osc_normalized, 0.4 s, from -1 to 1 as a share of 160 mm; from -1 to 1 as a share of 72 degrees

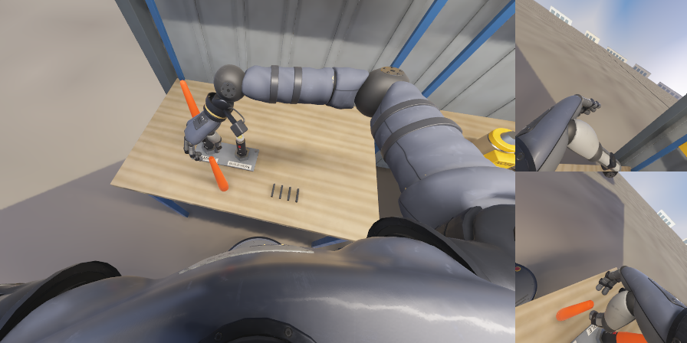R 423 98 282, 1 0 -100, -24 97 0, 38, tips 15 20 124, 24 73 125, 6 73 125, -10 40 66, -22 39 60. L 423 456 610, 93 -15 -34, -17 -98 -3, 96, tips 15 12 123, 21 -106 124, 4 -106 125, -13 -107 122, -28 -104 102. Base. Head -8 64. Camera 112 -8 747, 44 -6 -90, -14 -99 0

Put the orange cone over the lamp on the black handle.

[0.011, 0.002, -0.158, 0.001, 0.007, 0.007, 0.20, 0.000, 0.000, 0.000, 0.000, 0.000, 0.000, 0.000, 0.000, 0.000, 0.000, 0.000, 0.000, 0.000, 0.000, 0.000, 0.000, 0.000, 0.000, 0.000, 0.000, 0.000, -1.00, 0.000, 0.000, 0.000, 0.000, 0.000, 0.000, 0.000, 0.000, 0.000, 0.000, 0.000, 0.000, 0.000, 0.000, 0.000, 0.000, 0.000, 0.000, 0.000, 0.000]
